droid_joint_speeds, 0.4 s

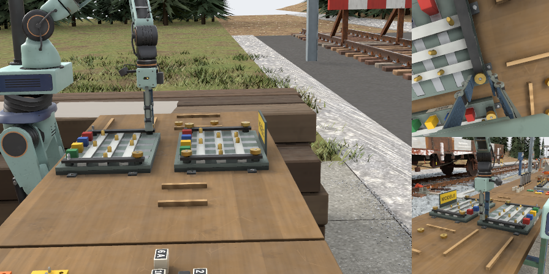R joints -15 52 -51 117 61 44 105, 414 -189 60, -1 -1 -100, 0 100 -1, 37. Torso joints 440. Base. Camera 574 -1971 439, 1 97 -24, 100 -2 -2

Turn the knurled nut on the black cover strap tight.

[0.15, -0.16, 0.22, 0.01, -0.21, -0.19, -1.03, 0.73, 0.000, 0.000, 0.000, 0.000]
